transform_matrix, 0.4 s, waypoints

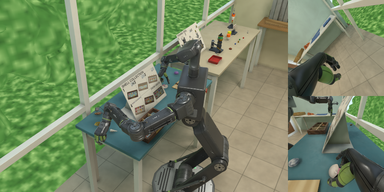R 280 -520 35, -46 39 -79, 62 78 3, 47, tips 15 5 124, 15 89 125, 6 44 74, -10 40 66, -22 39 60. L 525 351 106, -11 10 -99, -34 -94 -6, 13, tips 15 -33 125, 24 -61 126, 6 -61 126, -10 -41 66, -22 -39 59. Base. Camera -58 1585 1398, 20 -79 -57, -97 -24 0
right matrix: -0.634 0.619 -0.463 0.280 0.479 0.785 0.393 -0.520 0.607 0.028 -0.794 0.035; gripper: 0.047; thumb: 0.015 0.005 0.124; index: 0.015 0.089 0.125; middle: 0.006 0.044 0.074; ring: -0.010 0.040 0.066; little: -0.022 0.039 0.060
left matrix: 0.933 -0.345 -0.106 0.525 -0.334 -0.937 0.104 0.351 -0.135 -0.062 -0.989 0.106; gripper: 0.013; thumb: 0.015 -0.033 0.125; index: 0.024 -0.061 0.126; middle: 0.006 -0.061 0.126; ring: -0.010 -0.041 0.066; little: -0.022 -0.039 0.059
base: 0.000 0.000 0.000

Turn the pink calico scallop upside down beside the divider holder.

right matrix: -0.614 0.593 -0.521 0.282 0.481 0.805 0.349 -0.520 0.626 -0.036 -0.779 0.026; gripper: 0.046; little: -0.021 0.039 0.060
left matrix: 0.933 -0.345 -0.107 0.525 -0.334 -0.937 0.103 0.351 -0.136 -0.061 -0.989 0.105; thumb: 0.015 -0.032 0.125; middle: 0.006 -0.062 0.126; little: -0.021 -0.039 0.059
